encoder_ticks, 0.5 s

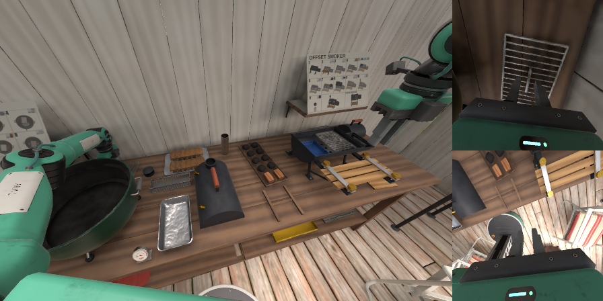R joints 115 64 -86 111 -70 110 -139, 482 -345 444, 0 -1 -100, 17 -98 1, 18. L joints 79 48 -112 28 -67 74 -99, 650 683 44, -8 -1 -100, 97 23 -8, 30. Torso joints 635. Base. Head 6 41. Camera 140 9 674, 75 8 -66, 10 -99 0
3361,2774,1065,3308,1254,3305,465,18,2948,2589,774,2362,1285,2895,919,30,635,0,0,2048,2115,2514

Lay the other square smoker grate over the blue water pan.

3361,2774,1065,3308,1254,3305,465,18,2929,2579,780,2341,1291,2887,908,30,635,0,0,2048,2115,2515
